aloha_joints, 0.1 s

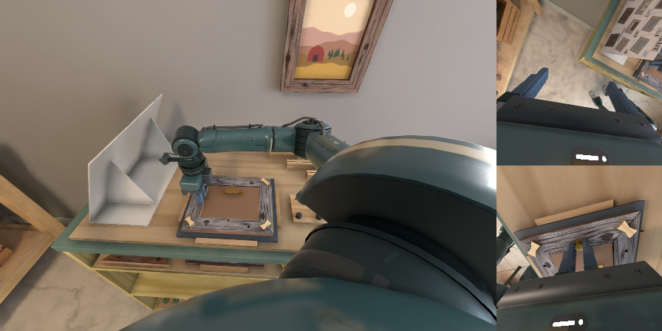R joints 61 47 -70 102 70 -91 10, 455 -217 57, 2 0 -100, 67 -75 1, 14. L joints 112 35 -79 60 96 -99 -6, 594 254 416, 29 -19 -94, -56 -83 -1, 110. Torso joints 448. Base. Head -45 42. Camera 86 -58 523, 53 -53 -67, -71 -71 0
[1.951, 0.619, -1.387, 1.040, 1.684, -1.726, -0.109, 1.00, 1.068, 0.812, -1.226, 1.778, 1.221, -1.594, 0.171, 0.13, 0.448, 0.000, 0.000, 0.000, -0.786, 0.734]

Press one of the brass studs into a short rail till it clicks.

[1.951, 0.603, -1.390, 1.014, 1.681, -1.727, -0.119, 1.00, 1.036, 0.805, -1.247, 1.748, 1.200, -1.563, 0.156, 0.00, 0.447, 0.000, 0.000, 0.000, -0.784, 0.734]
